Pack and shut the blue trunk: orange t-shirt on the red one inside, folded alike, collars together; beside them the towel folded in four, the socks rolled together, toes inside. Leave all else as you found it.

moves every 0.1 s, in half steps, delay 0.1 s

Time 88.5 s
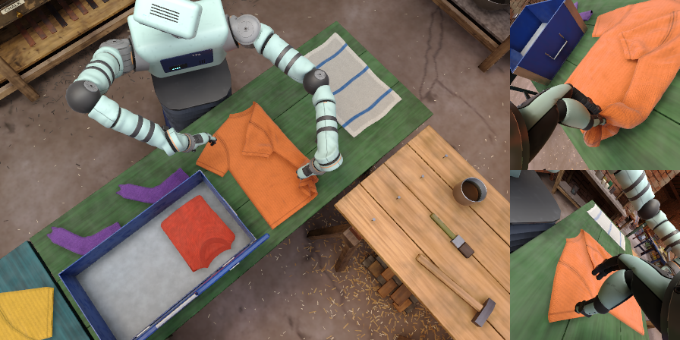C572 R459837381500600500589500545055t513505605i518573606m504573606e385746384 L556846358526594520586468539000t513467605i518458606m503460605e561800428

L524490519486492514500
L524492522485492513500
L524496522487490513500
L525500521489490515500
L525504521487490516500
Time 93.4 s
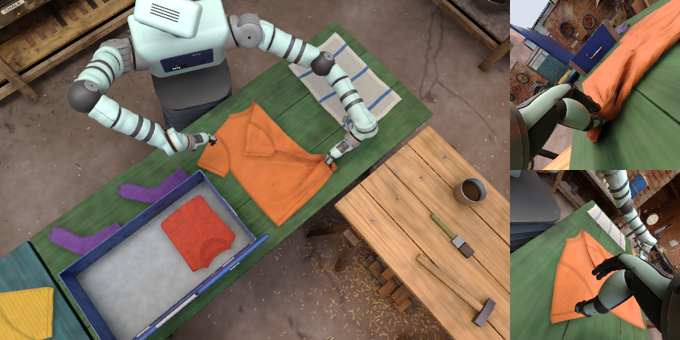C572 R459837381499600500589500545055t513505605i518573606m504573606e385746384 L580860374479597484572526565003t513467604i519452606m503451605e572819457

L500496500i499479498m500483499
L499496498t500509499i499491499
L499496498i500498500m500497500
L500496500t500499500
L500496500
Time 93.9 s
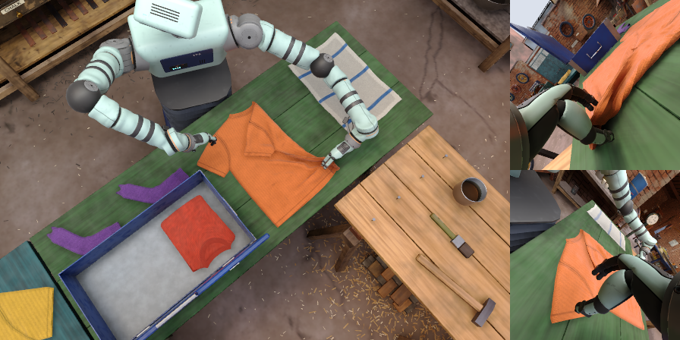C572 R459837381499600500589500545055t513505605i518573606m504573606e385746384 L581860374479597484572526565051t513493604i518429605m503429605e571819456

L500492497
L503486497
L505484496
L505484496
L503486497
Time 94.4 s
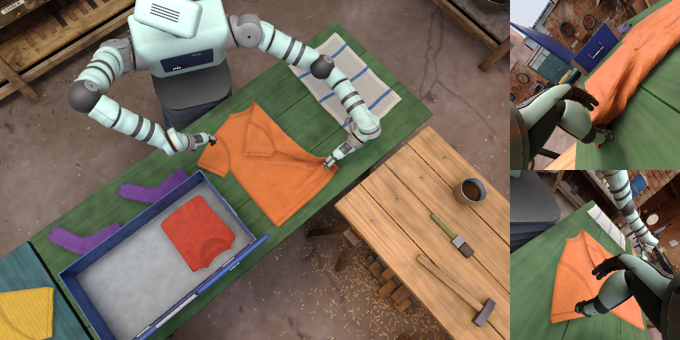C572 R459837381499600500589500545055t513505605i518573606m504573606e385746384 L582858372479597484572526565050t513492605i518429605m503429605e571818454

L503484497
L505484496
L505484496
L499478496503494495500
L497474497509490489500
